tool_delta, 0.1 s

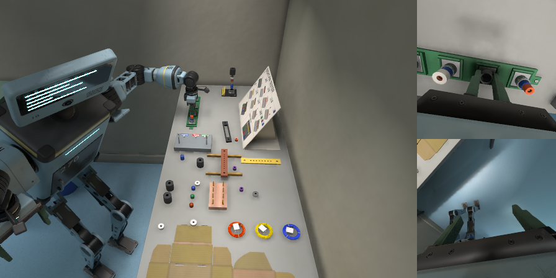R -496 706 409, 0 100 0, -45 0 -89, 110. L -93 954 1361, 1 100 0, -9 0 -100, 25. Base. Camera 983, 0 65 76, 100 0 0

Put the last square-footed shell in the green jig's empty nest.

R500500500 L500500501500500500512 B500500500
